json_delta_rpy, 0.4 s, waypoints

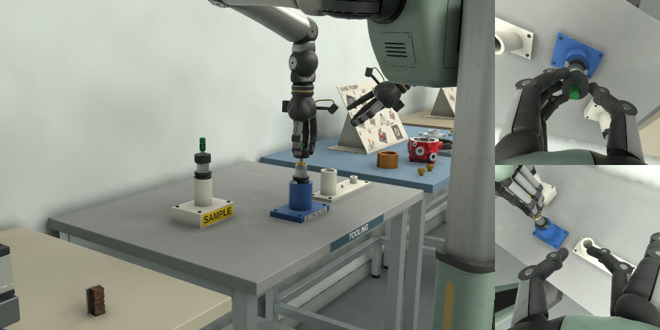R 488 -140 1100, 39 63 -67, 85 -53 0, 28, tips 0 -23 144, 23 103 129, 0 22 146, -23 102 130. L 456 74 1040, 0 0 -100, -66 75 0, 38, tips 0 25 145, 23 -21 146, 0 -30 147, -23 -20 146. Base. Camera -870 998 1369, 85 -48 -22, -50 -87 0

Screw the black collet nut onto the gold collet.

{"right": {"position": {"x": 0.1, "y": 0.2, "z": 0.0}, "rotation": {"roll": -0.1, "pitch": 0.0, "yaw": 0.0}, "thumb": {"thumb_x": 0.0, "thumb_y": -0.1, "thumb_z": 0.0}, "index": {"index_x": 0.0, "index_y": 0.1, "index_z": -0.1}, "middle": {"middle_x": 0.0, "middle_y": 0.1, "middle_z": -0.1}, "ring": {"ring_x": 0.0, "ring_y": -0.7, "ring_z": 0.6}}, "left": {"position": {"x": -0.5, "y": 0.1, "z": -21.9}, "rotation": {"roll": -0.1, "pitch": 0.0, "yaw": 0.0}, "grip": 0.18, "thumb": {"thumb_x": 0.0, "thumb_y": -7.3, "thumb_z": -2.0}, "index": {"index_x": 0.0, "index_y": 1.0, "index_z": 0.2}, "middle": {"middle_x": 0.0, "middle_y": 11.7, "middle_z": -2.9}, "ring": {"ring_x": 0.0, "ring_y": 0.4, "ring_z": 0.0}}, "base": {"forward": 0.2, "left": -0.1, "turn_left": 0.0}}
